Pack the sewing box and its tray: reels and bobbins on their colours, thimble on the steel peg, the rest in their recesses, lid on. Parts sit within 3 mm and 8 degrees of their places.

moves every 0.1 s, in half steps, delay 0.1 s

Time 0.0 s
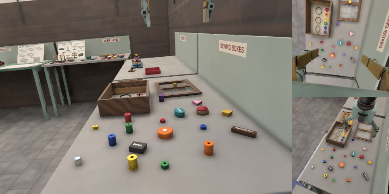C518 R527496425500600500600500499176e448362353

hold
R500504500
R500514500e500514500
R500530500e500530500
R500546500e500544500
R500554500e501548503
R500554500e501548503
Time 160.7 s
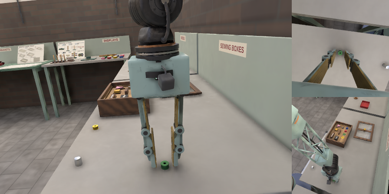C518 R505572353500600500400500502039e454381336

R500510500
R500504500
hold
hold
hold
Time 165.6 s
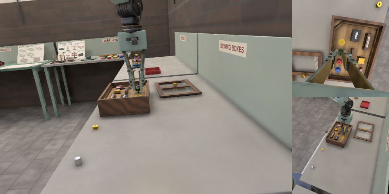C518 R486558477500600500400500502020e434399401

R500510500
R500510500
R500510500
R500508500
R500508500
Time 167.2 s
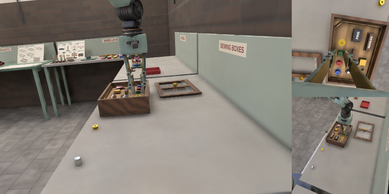C518 R486561477500600500400500502031e435401402

R498466499
R493444489
R484426475
R466430449
R450450423
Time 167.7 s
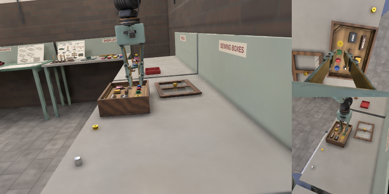C518 R482547471500600501400500502031e429391393

R439480407
R435502401
R434518403
R434528403
R434532403
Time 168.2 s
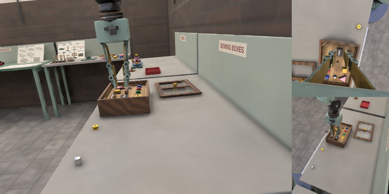C518 R469547449501600502400501502031e420380380

R437536401
R438538404
R439544407
R444550415
R453556427
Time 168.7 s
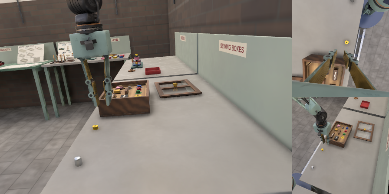C518 R453557425501600502400501502031e414374370

R466554449
R483544472
R493532489
R499518497
R500508500
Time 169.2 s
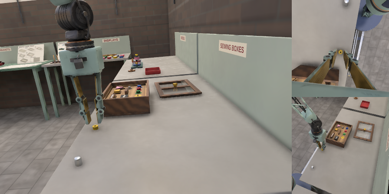C518 R447568415500600500400500502031e418377374

R500502500
hold
hold
hold
R499508502500500500508
R499514502
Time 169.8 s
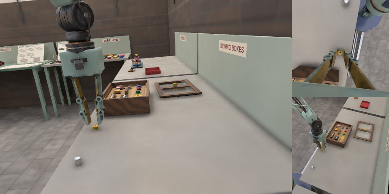C518 R447568415500600500400500502031e418377375

R500522500
R500522500
R500518500
R500510500
hold
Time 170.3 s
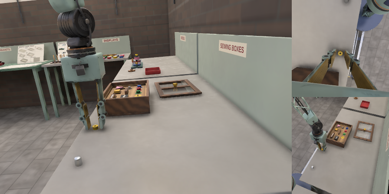C518 R447573415500600500400500502039e420380378

R500502500
hold
hold
R500500500500500500472
hold
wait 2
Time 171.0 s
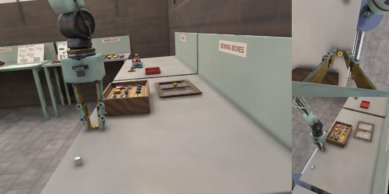C518 R447574415500600500400500502033e421380379

hold
hold
R500500500
R500496500
R500488500
R502474501
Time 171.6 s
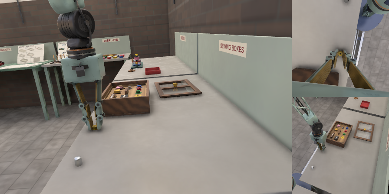C518 R447573415500600500400500502020e421380379

R503458503
R513434516
R526418533
R544422555
R561440572
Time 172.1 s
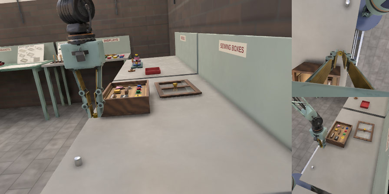C518 R449560419500600501400500502020e415374370

R571462584
R574478592
R578492595
R578500595
R578508595
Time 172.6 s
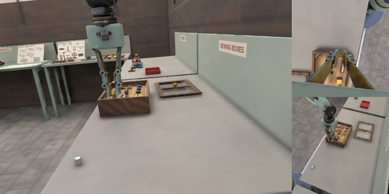C518 R468550442499600498400499502020e422381379

R574514592
R567520583
R555524570
R536528546
R519526524
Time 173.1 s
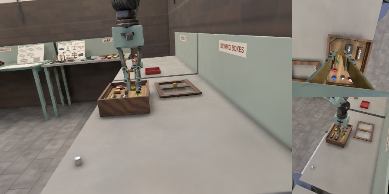C518 R483553461498600498400499502020e431391391

R507520509
R501512503
hold
hold
hold
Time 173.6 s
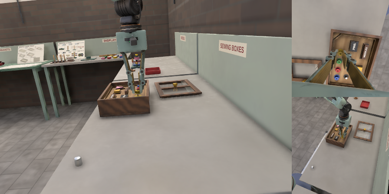C518 R486557465500600500400500502020e433394394

R500502500
R500506500
R500508500
R500510500
R500510500
R499510502
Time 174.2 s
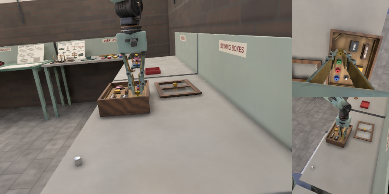C518 R486559465500600500400500502020e434395394

R499508502
R500508500
R500506500
R500504500
hold
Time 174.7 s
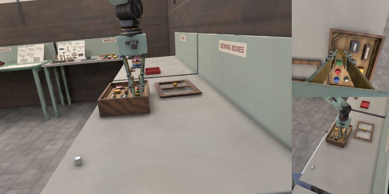C518 R486561465500600500400500502020e434396395

hold
R500500500500500500511
hold
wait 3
R500498500
R500492500
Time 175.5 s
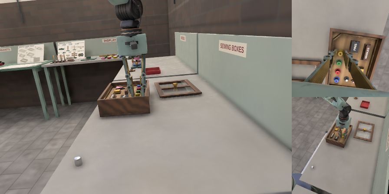C518 R486561465500600500400500502031e434396395

R500482500
R500472500
R500460500
R500452500
R500458500
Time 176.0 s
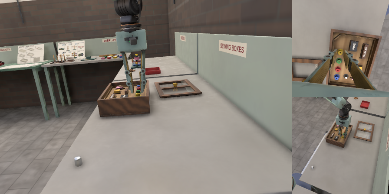C518 R486556465500600500400500502031e433393393

R502472501
R500490500
R500496500
hold
hold
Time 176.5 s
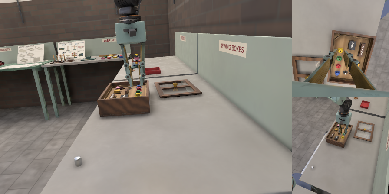C518 R486549465500600500400500502031e431391390

B498500500
B491500500
B478500500
B462500501
B451500501
B447499501
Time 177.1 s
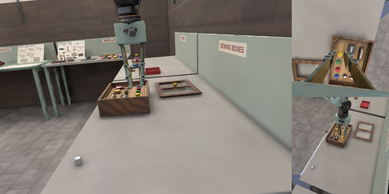C518 R486549457500600499400500502031e431391383

B450499500
B460500500
B474501500
hold
hold
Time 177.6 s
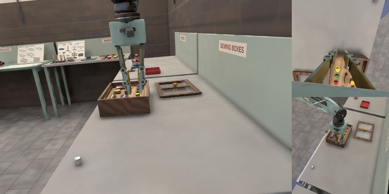C518 R485549434500600501400500502031e431391359

hold
hold
hold
hold
R499500497500500500506
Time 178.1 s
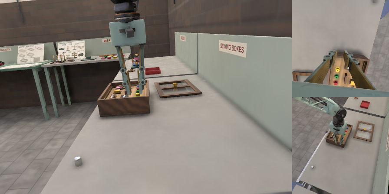C518 R485549435500600500400500502031e431391360

R495500492
R488502481
R482504468
R471506446
R460508425
